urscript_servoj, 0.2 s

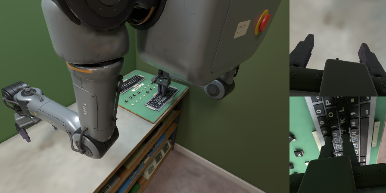R joints -10 0 2 101 19 -91 55, 367 -285 42, 0 0 -100, -97 -25 0, 22. L joints 5 2 22 94 1 -100 -23, 433 409 103, 0 0 -100, 0 -100 0, 94. Torso joints 594. Base. Camera -187 342 606, 62 -53 -58, -65 -76 0
servoj([-0.1757, -0.0014, 0.0363, 1.7595, 0.3285, -1.5870, 0.9534]) # right
rq_move(196) # right
servoj([0.0892, 0.0404, 0.3823, 1.6417, 0.0243, -1.7400, -0.4082]) # left
rq_move(0) # left
set_torso([0.594])
set_base([0.000, 0.000, 0.0000])

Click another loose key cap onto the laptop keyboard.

servoj([-0.1130, 0.0094, 0.0341, 1.7285, 0.2835, -1.6198, 0.8971]) # right
servoj([0.0907, 0.0412, 0.3823, 1.6408, 0.0242, -1.7402, -0.4083]) # left
set_base([0.000, 0.000, -0.0005])
